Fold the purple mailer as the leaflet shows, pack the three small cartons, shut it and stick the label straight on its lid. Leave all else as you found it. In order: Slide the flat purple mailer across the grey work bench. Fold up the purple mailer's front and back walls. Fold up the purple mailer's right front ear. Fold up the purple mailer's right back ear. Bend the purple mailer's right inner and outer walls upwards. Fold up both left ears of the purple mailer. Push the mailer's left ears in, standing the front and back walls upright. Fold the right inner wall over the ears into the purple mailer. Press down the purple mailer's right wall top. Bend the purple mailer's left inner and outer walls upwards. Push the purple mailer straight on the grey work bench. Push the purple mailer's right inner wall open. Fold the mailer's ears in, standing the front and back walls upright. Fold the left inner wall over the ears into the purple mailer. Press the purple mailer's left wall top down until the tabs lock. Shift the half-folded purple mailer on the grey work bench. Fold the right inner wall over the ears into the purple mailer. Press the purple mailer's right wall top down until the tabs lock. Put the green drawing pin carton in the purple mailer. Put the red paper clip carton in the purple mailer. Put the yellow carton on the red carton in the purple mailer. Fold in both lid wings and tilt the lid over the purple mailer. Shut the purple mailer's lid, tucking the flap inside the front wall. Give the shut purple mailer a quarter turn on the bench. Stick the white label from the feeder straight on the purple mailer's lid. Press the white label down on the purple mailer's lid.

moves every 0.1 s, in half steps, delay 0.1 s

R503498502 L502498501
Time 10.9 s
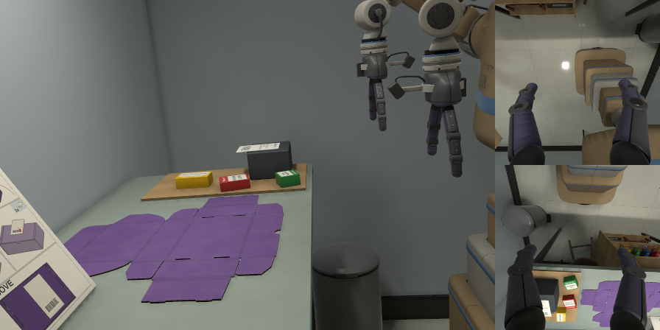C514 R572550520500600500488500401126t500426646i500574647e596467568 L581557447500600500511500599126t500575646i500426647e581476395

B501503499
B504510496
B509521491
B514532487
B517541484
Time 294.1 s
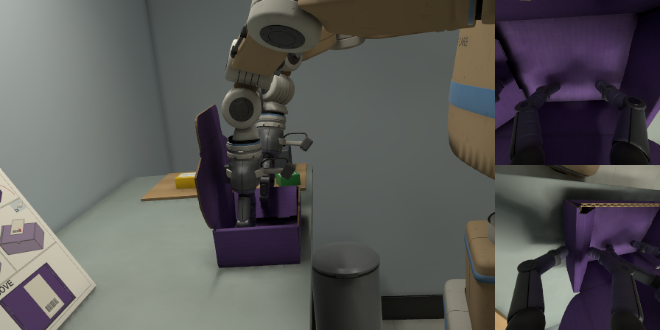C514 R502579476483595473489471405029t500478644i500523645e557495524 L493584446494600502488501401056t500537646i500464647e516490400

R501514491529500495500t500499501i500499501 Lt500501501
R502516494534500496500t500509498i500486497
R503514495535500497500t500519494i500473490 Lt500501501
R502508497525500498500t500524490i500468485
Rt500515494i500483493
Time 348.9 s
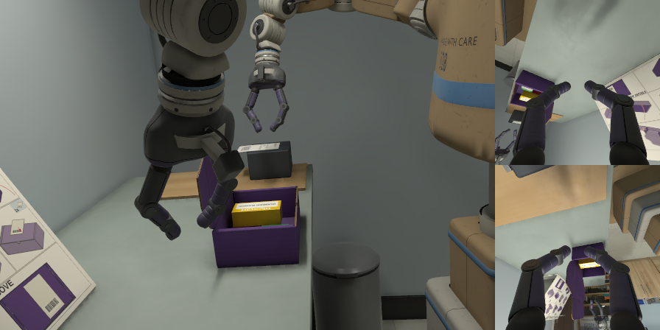C514 R513547527485591462590497456021t500481646i500518646e581473569 L479546377483591537413503450022t500519646i500481646e539475329

B487502444
B490501457
B494501475
hold
hold
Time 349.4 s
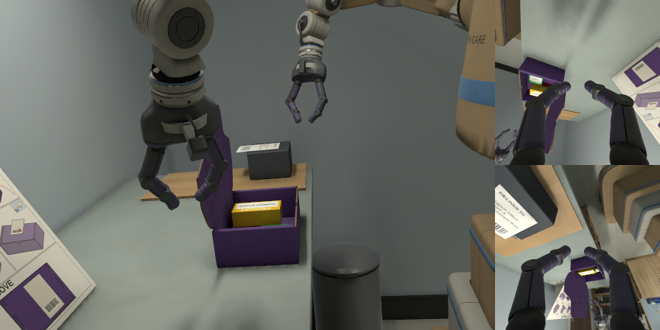C514 R533547540480591465582497443021t500481646i500518646e602473571 L477546396488592539407503464022t500519646i500481646e530475338

hold
hold
hold
R469496468 L508496543
R433496437 L511498579
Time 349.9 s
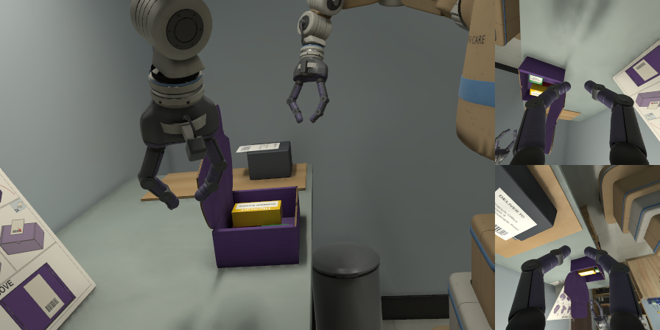C514 R533547540480591465582496443021t500481646i500518646e603473571 L476546396489591539407503464022t500519646i500481646e530475338

R416498424 L507500562
R416498424 L504498524
R417494419
R418494420
R417496419 L504496498
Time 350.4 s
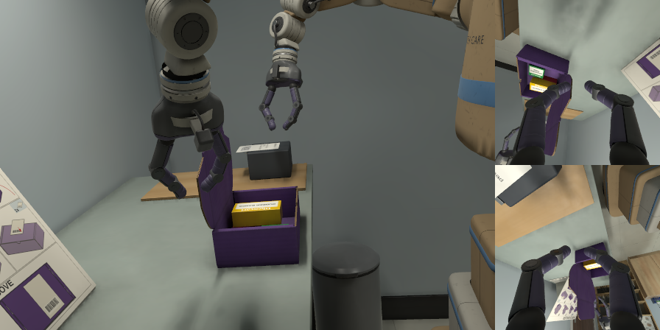C514 R513547522480592465582496443021t500481646i500518646e582471558 L477546408489592539407503464022t500519646i500481646e527475344

R420498424
R428496434
R444496447
R460496462
R473496473
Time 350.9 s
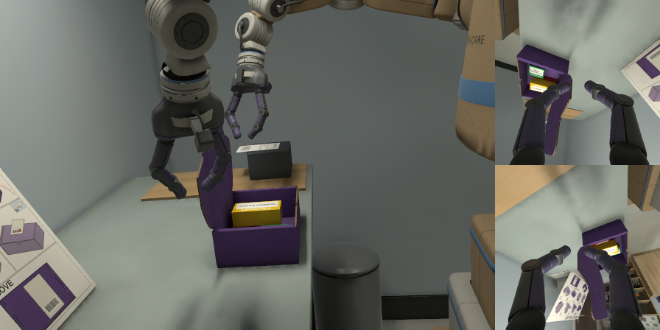C514 R493546504481592465582496443021t500481646i500518646e564472537 L477546407489591539407504464022t500519646i500481646e528475344

R485498486
R493498493
hold
hold
hold
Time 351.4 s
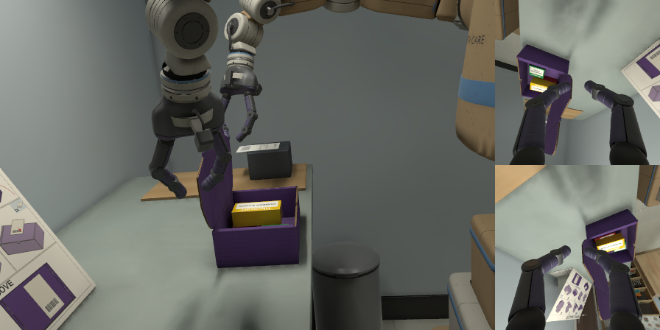C514 R488546500480592465582496443021t500481646i500518646e560474531 L477546407489591539407504464022t500519646i500481646e528475344

hold
hold
R508498503 L502496504
hold
hold
hold
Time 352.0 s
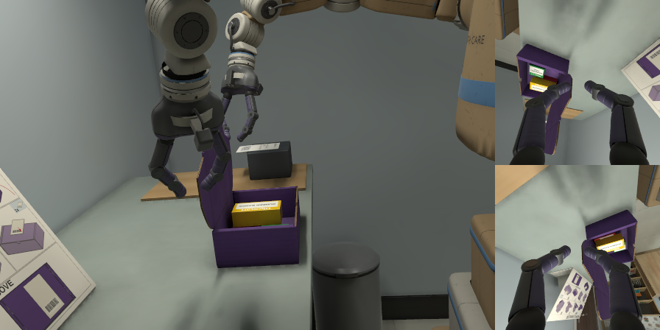C514 R489546500480591465582497443021t500481646i500518646e561473532 L477546408489591539407504464022t500519646i500481646e527475344

R500500481504488505500 L506498520498514506500
R496500462506476509500 L507498540495526511500
R496500447505484508500 L509498556
R495498442 L508498560
R499498461500502500500 L509498542
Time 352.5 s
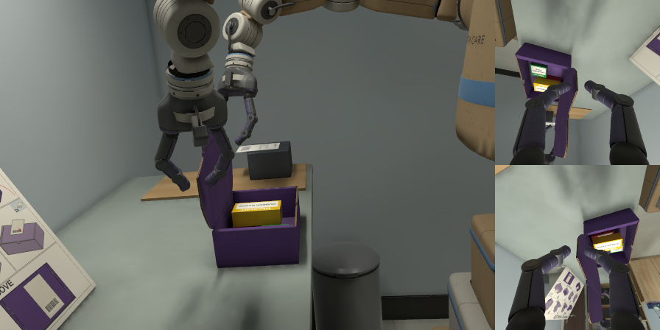C514 R487547492479592466588502452021t500481646i500518646e559473528 L478546416489592538403498475022t500519646i500481646e526474350

R503496485 L506496516502498501500
hold
Rt500504500i500496500 Lt500496500i500504500
L503498499
Rt500504500i500496500 Lt500496500i500504500
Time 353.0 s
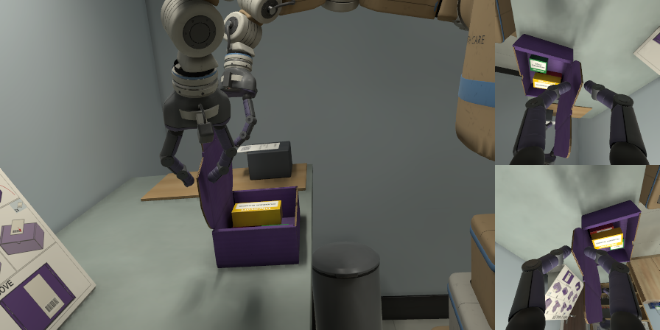C514 R487546489479592466587501451018t500483646i500517646e558473524 L479546420488591539403498474019t500518646i500483646e525474353

Rt500504500i500496500 Lt500496500i500504500
Rt500504500i500496500 Lt500496500i500504500
Rt500504500i500496500 Lt500496500i500504500
Rt500504500i500495500 Lt500496500i500505500
Rt500504500i500495500 Lt500496500i500504500
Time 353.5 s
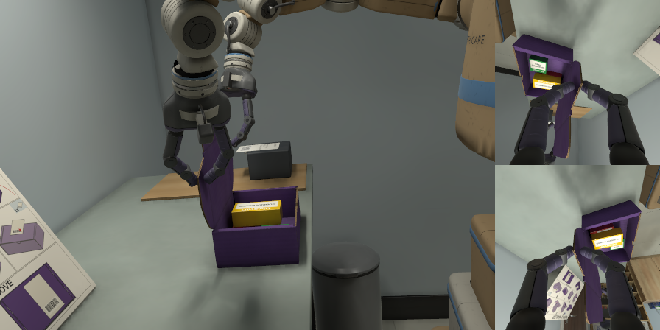C514 R487546489479592466587501451006t500488646i500512646e558474525 L479546420488591539403498474007t500512646i500488646e525474353

Rt500504500i500495500 Lt500496500i500505500
Rt500499500i500495500 Lt500498500i500501500
Rt500506497i500491496 Lt500489494i500517491
Rt500519490i500474484 Lt500478486i500533478
Rt500530481i500462470 Lt500470479i500543466
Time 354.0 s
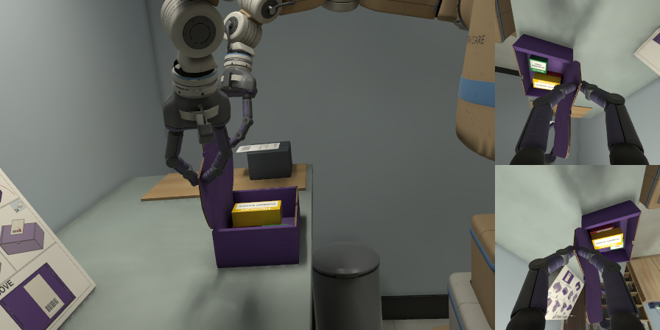C514 R487546489479592466587501451000t500490646i500507647e558473524 L479546420488591539403498474000t500508645i500492646e525474353

Rt500531479i500460467 Lt500472481i500541468
R504498501498502499500i500460468 L504496501501498498500
R510498499496514495500t500530480 L509496501500486493500
R514498497493528488500 L513496502502472487500
R517496497494536484500 L518496502504466483500
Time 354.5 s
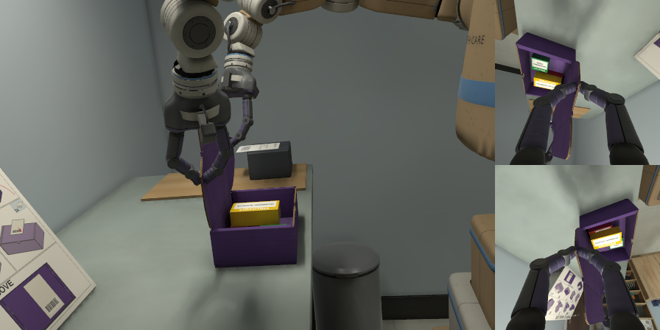C514 R488546488480592465584498446000t500493645i500506645e558474525 L479546420489592538405502468000t500506644i500493645e525475353

R518496495492536483500 L518496502504464483500
R517498492491536485500 L518498502504464483500
R518500495491534485500 L517498504505466482500
R516498494492534483500 L516496505503466481500
R515496491493534481500e496500488 L516496505501464479500
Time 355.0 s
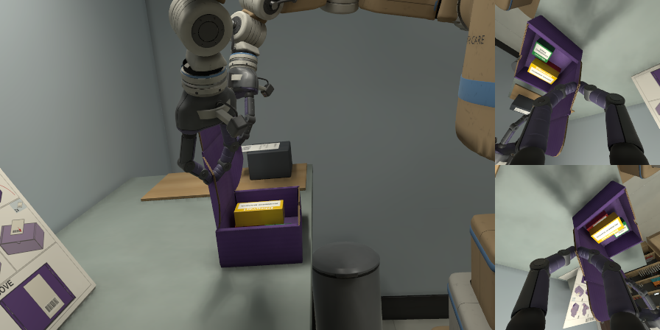C514 R491547487482592465562483423000t500493645i500506645e558475527 L483546420491592538421517441000t500506644i500493645e525476352

R515498488493534481500 L516496508501466479500
R515498488494534480500 L515498510501468479500e496500517
R513498487494534480500 L514498512501468479500
R513498487494534480500t500528481i500459467 L514496512501466479500
R513500487493534478500 L515498514500466478500
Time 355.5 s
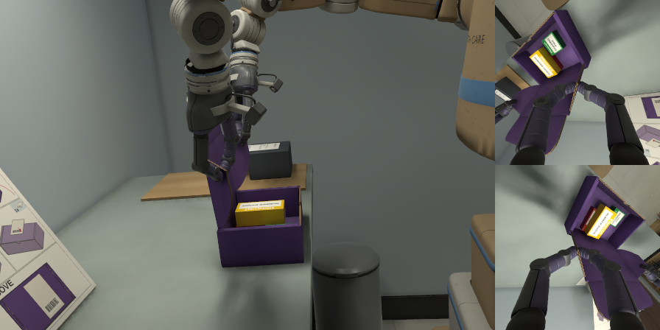C514 R494546484487593465532471410000t500494644i500506646e557475523 L486546422497593537447530421000t500505644i500493645e524477354

R513500484494534480500 L513496516500466478500
R510500480494534480500 L514496519500466478500t500475484
R509500479496534481500 L512498522499466480500e496502528
R508500477496534481500t500527483e492508457 L512498522499466480500e498492529
R513506477497532483500e496508473 L512500522499468483500
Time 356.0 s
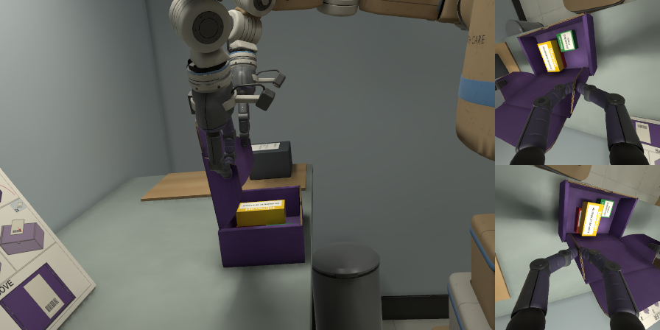C514 R495546480493593464497464407000t500494643i500507646e555477516 L489546426502593537479536409000t500505643i500493645e523478359

R524514485498520499500e504518541 L522506514502480501500i500542467
R534518491501504520500 L530514505503494521500
R537520498504498534500t500526484i500457466 L537520498505502532500
R537524498504496538500 L538524496508506536500
R537530495501494539500 L538530496508508536500
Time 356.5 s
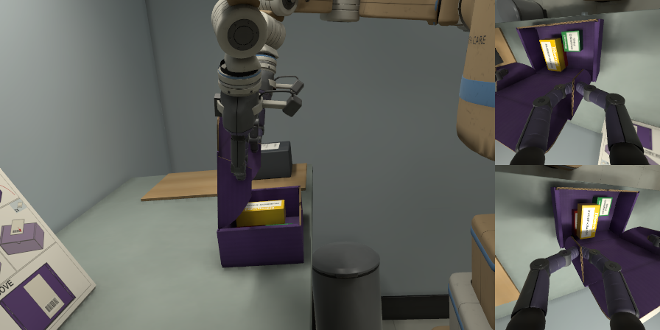C514 R501549477478592466491464407000t500495643i500507646e558481530 L494549428487591539486537408000t500505643i500492645e524480353

R537534495499492538500 L538534496508508536500
R533536497500492536500 L533538497509508534500
R529538495502492537500 L530540498508508536500
R528538494502492537500i500457464 L528540497506506535500
R528538494503492535500 L525540498505506537500t500477486i500543465
